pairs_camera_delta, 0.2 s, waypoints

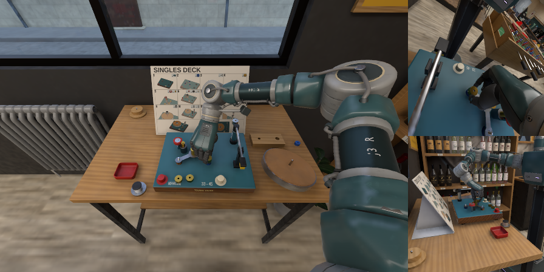R 14 76 575, 1 70 71, -38 66 -65, 9, tips 15 29 124, 15 64 125, 7 43 71, -10 40 63, -21 39 57. Base. Camera 1346, 0 -70 -71

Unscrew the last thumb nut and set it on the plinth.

position x=+0 y=+0 z=-1 rotation rx=-0.1 ry=-9.0 rz=-9.1 grip=-9 thumb thumb_x=+1 thumb_y=+12 thumb_z=-3 index index_x=+2 index_y=-14 index_z=-4 middle middle_x=+0 middle_y=+0 middle_z=-3 ring ring_x=+0 ring_y=+0 ring_z=-2 little little_x=+1 little_y=+0 little_z=-2
